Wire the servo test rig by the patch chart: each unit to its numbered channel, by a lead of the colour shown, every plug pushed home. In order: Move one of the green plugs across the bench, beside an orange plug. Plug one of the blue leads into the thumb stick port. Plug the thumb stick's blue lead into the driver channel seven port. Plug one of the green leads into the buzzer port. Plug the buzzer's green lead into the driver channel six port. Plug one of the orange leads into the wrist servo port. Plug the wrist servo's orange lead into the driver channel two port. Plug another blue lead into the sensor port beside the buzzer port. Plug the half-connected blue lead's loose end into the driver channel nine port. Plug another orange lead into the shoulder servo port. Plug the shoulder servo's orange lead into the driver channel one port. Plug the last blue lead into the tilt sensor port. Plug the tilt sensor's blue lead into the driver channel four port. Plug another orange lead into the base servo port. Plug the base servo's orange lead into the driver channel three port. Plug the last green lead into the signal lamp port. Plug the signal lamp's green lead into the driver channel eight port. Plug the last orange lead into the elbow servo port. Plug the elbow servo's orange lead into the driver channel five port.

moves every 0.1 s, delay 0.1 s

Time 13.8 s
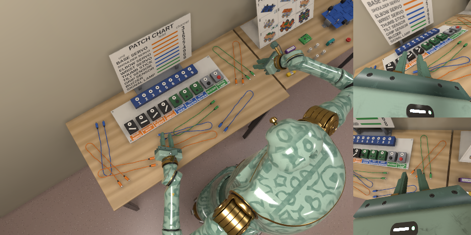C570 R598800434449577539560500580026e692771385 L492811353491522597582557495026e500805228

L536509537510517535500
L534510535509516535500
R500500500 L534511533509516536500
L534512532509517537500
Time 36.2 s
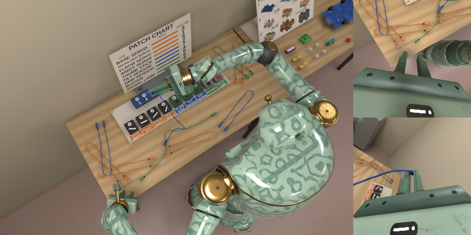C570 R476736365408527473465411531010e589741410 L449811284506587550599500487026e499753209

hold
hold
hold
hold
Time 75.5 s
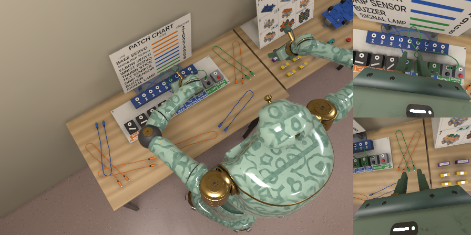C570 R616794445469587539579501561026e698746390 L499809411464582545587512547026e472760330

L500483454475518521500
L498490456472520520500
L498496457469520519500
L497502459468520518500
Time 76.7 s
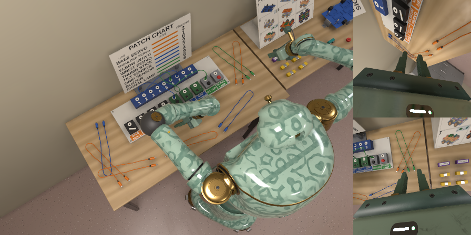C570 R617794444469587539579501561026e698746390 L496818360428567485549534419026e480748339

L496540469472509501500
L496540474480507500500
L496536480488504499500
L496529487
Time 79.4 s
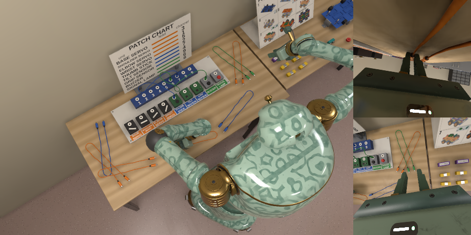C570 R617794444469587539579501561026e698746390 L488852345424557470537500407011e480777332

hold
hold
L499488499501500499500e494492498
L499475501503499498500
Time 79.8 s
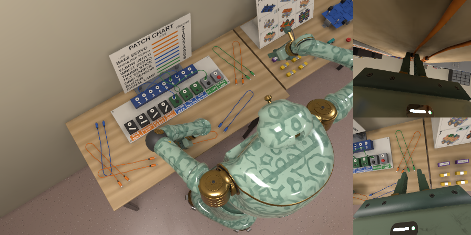C570 R617794445469587539579501561026e698746390 L488850345424558471536501407011e479776331

L499466506511492496500
L499463512520485495500
L498464519527481494500e479471485
L497467524529479494500e481478482
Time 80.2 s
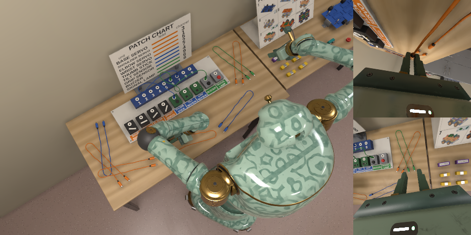C570 R617794445469587539579501561026e698746390 L488835350434571475553521418011e471763328

L497470529530478494500
L497473533532479495500
L497475535532479494500
L497476536532479493500
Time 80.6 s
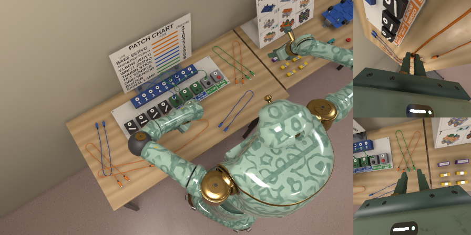C570 R617794445469587539579501561026e698746390 L487823363447584492577545455011e465756321

L497477537531479492500
L496478538531479492500
L496479540531480491500
L496481542531480490500
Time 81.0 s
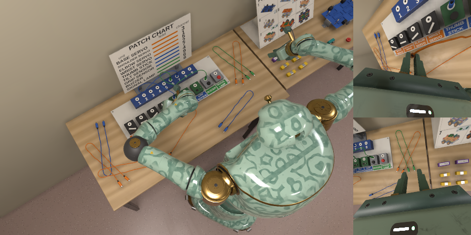C570 R617794445469587539579501561026e698746390 L485814380456588517590544503011e463755317

L496488544530480488500
L497498544529481486500
L498518535525481485500
L499537524520483486500
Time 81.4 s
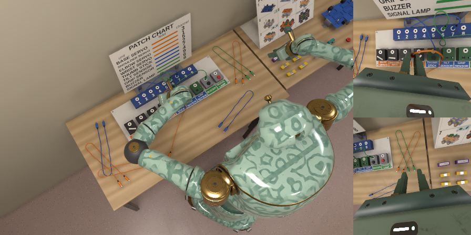C570 R617794445469587539579501561026e698746390 L484813398465585540589516544011e463763316

L500547512514489490500
L501546504509495494500
L501538499504498497500
L501527498
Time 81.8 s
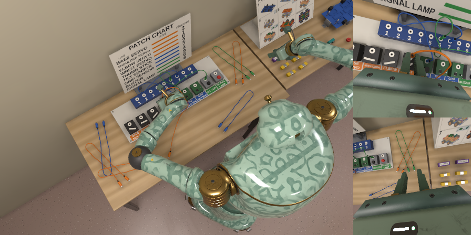C570 R616794444469587539579501561026e698746390 L483831401469582548584500555011e466775313

L501515498
L501506499
hold
hold
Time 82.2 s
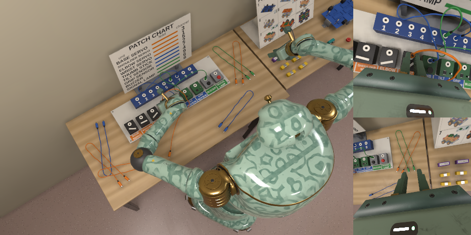C570 R616794444469587539579501561026e698746390 L484835401469582548584500555011e466777312

hold
hold
hold
L500504499501500501500
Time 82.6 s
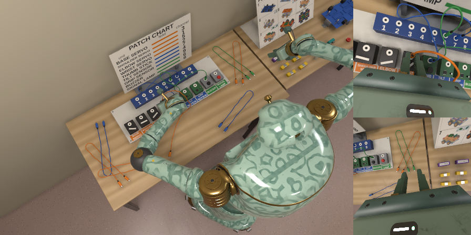C570 R616794444469587539579501561026e698746390 L484835401469582548584500554011e466777312

L501509499
L501510499
L500509500
L500510499
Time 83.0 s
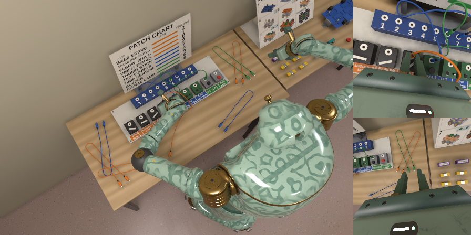C570 R616794444469587539579501561026e698746390 L484839401468581549584500555011e467779312

L500510499
L500510499
L500512499
L500511499
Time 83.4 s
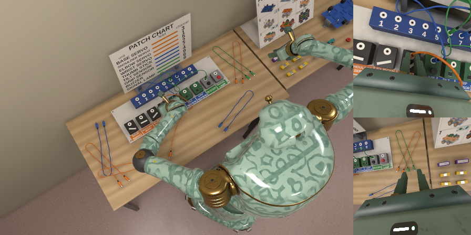C570 R617794444469587539579501561026e698746390 L484841401468580550584500555011e468781312

hold
hold
hold
L500502499
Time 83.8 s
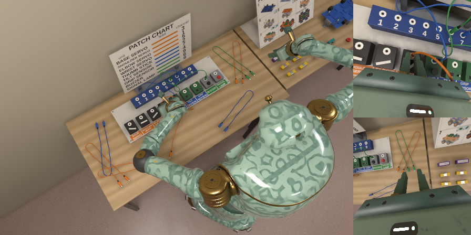C570 R617794444469587539579501561026e698746390 L484842401468580550584500555011e468781312

L501499499
L501498499
hold
hold
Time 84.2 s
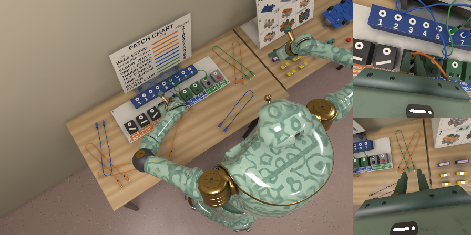C570 R616794445469587539579501561026e698746390 L484842401468581549584500555011e468781312

hold
hold
hold
hold
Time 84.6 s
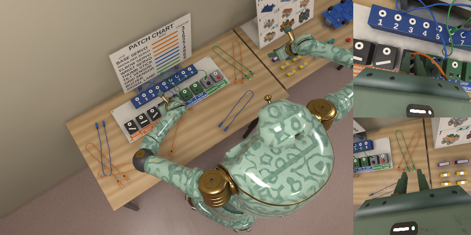C570 R616794445469587539579501561026e698746390 L484842401468581549584500555011e468781312

hold
hold
L501498499500500500515
hold
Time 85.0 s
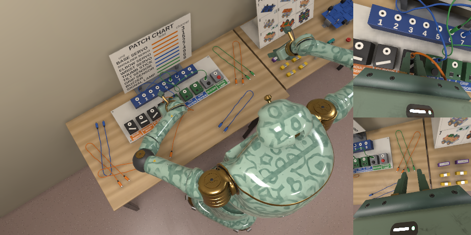C570 R616794445469587539579501561026e698746390 L484842401468581549584500555026e468781312

hold
hold
L501495497
L504485491
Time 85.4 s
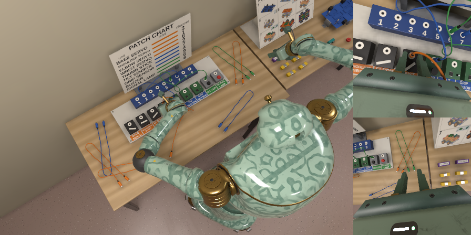C570 R616794445469587539579501561026e698746390 L484841400468581549584500554026e468781312

L508475480
L511469468498501501500e486484484
L512471458491503502500e487479488
L512479453479506504500
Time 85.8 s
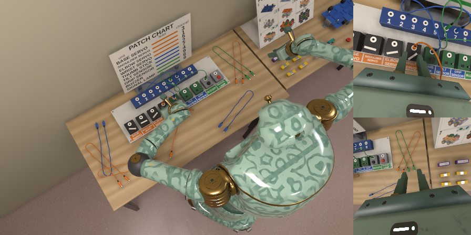C570 R616794444469587539579501561026e698746390 L488830388468583545585504553026e462775306

L510487453469509505500
L508494456463511504500
L506499460460512501500
L505501462460513498500
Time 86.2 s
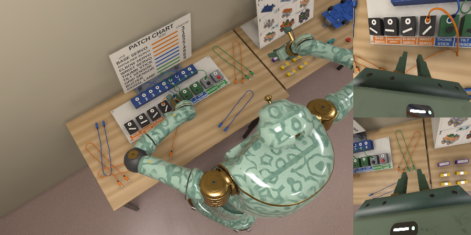C570 R617794445469587539579501561026e698746390 L492826369467594506591529530026e462765312

L505503463460513495500
L505506464460513493500
L505508466461512490500
L504511466462511487500
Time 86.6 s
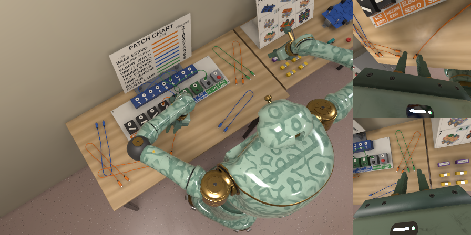C570 R617794444469587539579500561026e698746390 L494829354473587459596527494026e466761322

L504515466465509486500e512512514
L503519468471506486500
L502522474480504489500e508516505
L501522482490502495500e506513502
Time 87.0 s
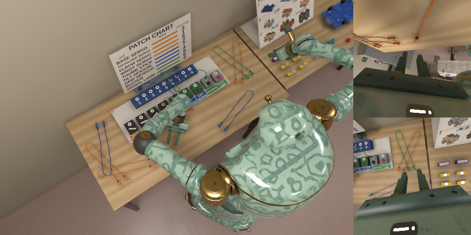C570 R616794444469587539579501561026e698746390 L495837341482567428597502478026e471767326

L501517490e503510499
L500508496500500500500
hold
hold
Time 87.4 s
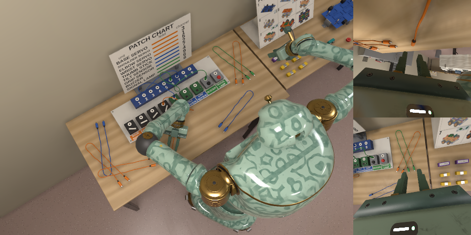C570 R616794445469587539579501561026e698746390 L495842339483566427597500477026e472769326

hold
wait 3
L499507497500499500500
L498514493500498500500
L498520493
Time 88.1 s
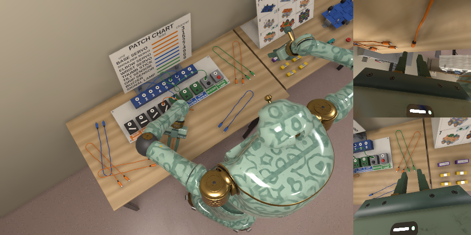C570 R617794445469587539579501561026e698746390 L494845337484565426598500478026e472772325

L498521495501499500500
L499518496
L499512497
L499506499
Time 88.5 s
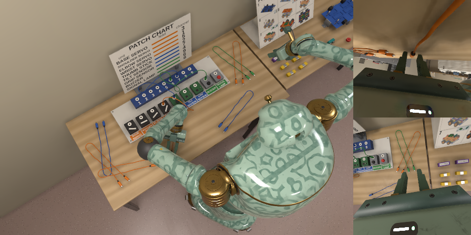C570 R617794444469587539579501561026e698746390 L494852336484566426598500479026e473777323

L500502499500500500500
hold
hold
L500501499500500500474
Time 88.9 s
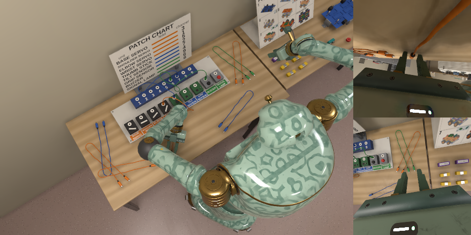C570 R617794444469587539579501561026e698746390 L494852336484565426598500479026e473777323

L500500499
L500500499501500499500
hold
hold
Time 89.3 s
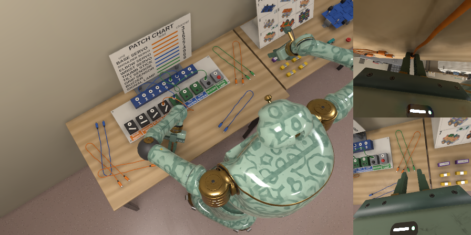C570 R617794444469587539579501561026e698746390 L494852336485566426598500479011e473777323

hold
L499487500501500500500
L498473502504498500500
L495463510510492500500e480472486
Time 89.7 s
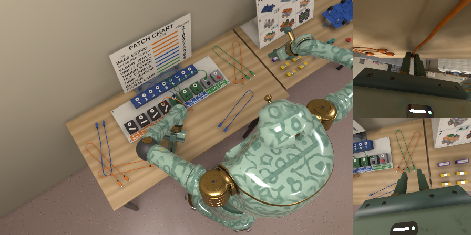C570 R616794445469587539579501561026e698746390 L493847336485568428598501480011e470773322

L492459518516485501500e478470479
L487461528521480504500e480472476
L483466536524477506500
L481472542526477507500
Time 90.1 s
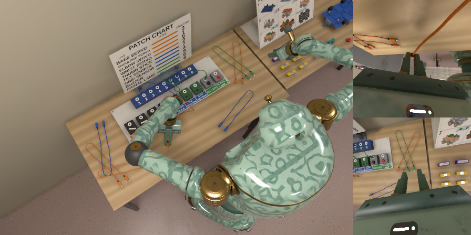C570 R616794444469587539579501561026e698746390 L488830347498586449599507509011e461761312

L479475546527480508500
L477477549528482508500
L476477552529483508500
L475478553529485508500
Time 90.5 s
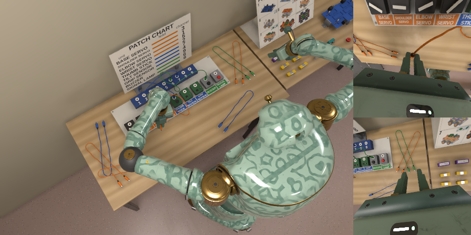C570 R617794444469587539579501561026e698746390 L479820368497599487592508539011e459757307

L475478554528488508500
L474479555528490509500
L474480555528492510500
L473484557527494512500
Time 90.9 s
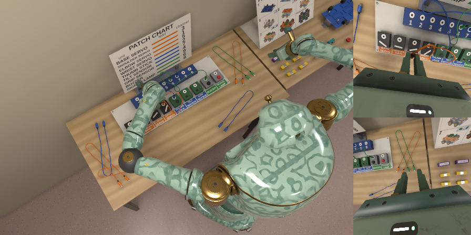C570 R617794444469587539579501561026e698746390 L468811391484596525583499555011e459758308

L474493555524495513500
L479516545520498512500
L485538532515501511500
L492549517510503510500
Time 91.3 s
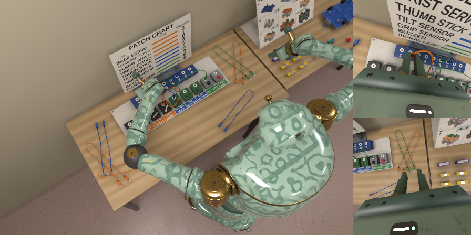C570 R617794445469587539579501561026e698746390 L458816411468581549582497558011e463767313

L498549506506504508500
L501540500503503505500
L502529499
L501517499
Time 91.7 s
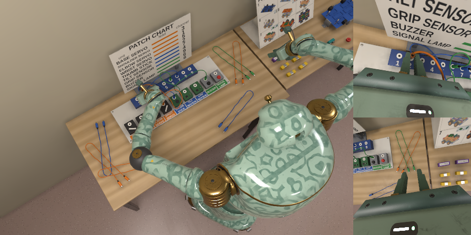C570 R616794444469587539579501561026e698746390 L457833413464575555584500555011e466776313

hold
hold
hold
hold
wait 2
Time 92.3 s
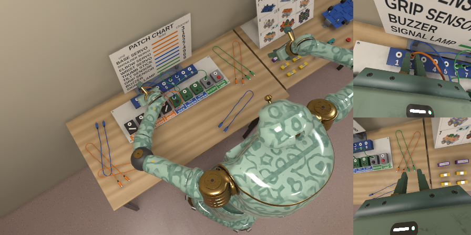C570 R616794445469587539579501561026e698746390 L458835413464576555584500555011e467777313

L501505499501500500500
L501509499
L501510499
L501507501
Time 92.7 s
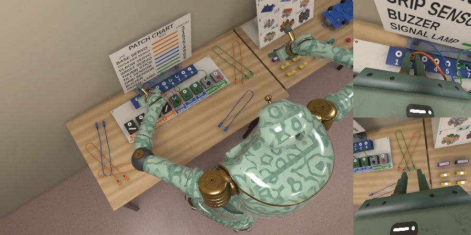C570 R616794444469587539579501561026e698746390 L458838412464575555584500555011e467779313

L500504503
L500501504
hold
L500500501
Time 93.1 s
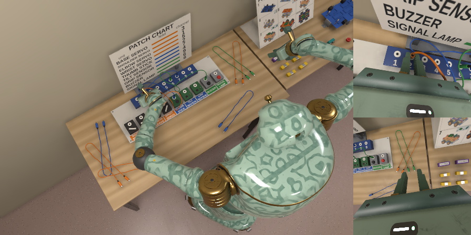C570 R616794445469587539579501561026e698746390 L458839414464575555584500555011e468779314

L500504500
L500508500
L500511499
L500512499
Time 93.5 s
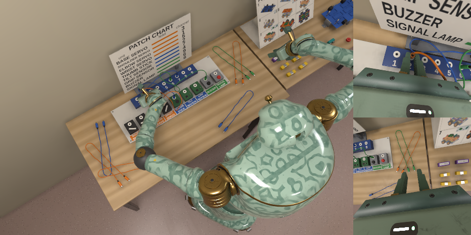C570 R617794444469587539579501561026e698746390 L458840414464574556584500555011e469780314

L500512499499500500500
hold
hold
hold
L500503499
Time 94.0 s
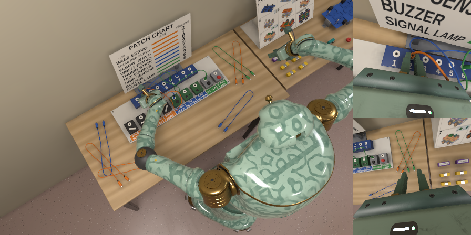C570 R617794444469587539579501561026e698746390 L458842414463574557584500555011e469781314

L500500499
L501499499
hold
hold
L501499499500500500515
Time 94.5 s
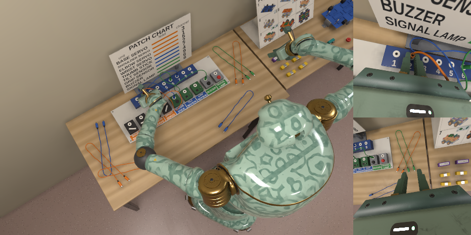C570 R616794445469587539579501561026e698746390 L458842414464575556584500555011e469781314

hold
L500499499
Le498496501
R496501495497502502500 L501493495
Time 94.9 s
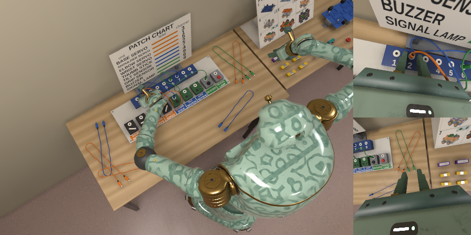C570 R616794444469587539579501561026e698746390 L458842414464575556584500555026e469780314

R490501488491505505500 L505482487
R482503478483510509500 L505471475
R474506468476515512500 L504464463
R470509463471518512500 L502461455499501500500
